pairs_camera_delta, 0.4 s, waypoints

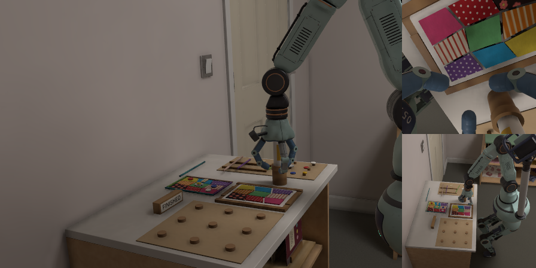R 219 101 1219, 6 97 22, -12 -21 97, 49, tips 0 -32 134, 28 16 134, -29 16 134. Base. Camera 1253, -7 -97 -22

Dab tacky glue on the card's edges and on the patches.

position x=+1 y=-85 z=+10 rotation rx=-0.8 ry=-12.5 rz=-3.0 grip=+1 thumb thumb_x=+0 thumb_y=+0 thumb_z=+0 index index_x=+0 index_y=+0 index_z=+0 middle middle_x=+0 middle_y=+0 middle_z=+0 | base forward=+0 left=+0 turn_left=+0.0
